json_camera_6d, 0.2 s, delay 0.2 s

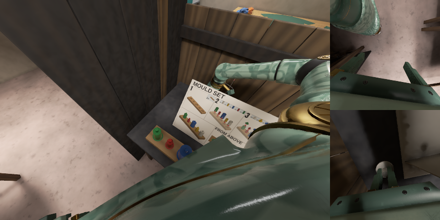R 284 -71 709, -1 57 82, -61 65 -45, 14. L -345 417 395, 0 57 82, -89 38 -26, 110. Base. Head -28 55. Camera 627, 0 -57 -82
{"right": {"position": [0.284, -0.071, 0.709], "rotation": [0.790, 0.511, -0.340, -0.613, 0.647, -0.452], "gripper": 0.014}, "left": {"position": [-0.345, 0.417, 0.395], "rotation": [0.457, 0.731, -0.507, -0.889, 0.378, -0.257], "gripper": 0.110}, "base": [0.000, 0.000, 0.000], "head": [-0.483, 0.964]}

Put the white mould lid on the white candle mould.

{"right": {"position": [0.289, -0.130, 0.628], "rotation": [0.789, 0.510, -0.343, -0.614, 0.644, -0.456], "gripper": 0.000}, "left": {"position": [-0.346, 0.417, 0.395], "rotation": [0.457, 0.731, -0.507, -0.889, 0.378, -0.257], "gripper": 0.110}, "base": [0.000, 0.000, 0.000], "head": [-0.483, 0.964]}
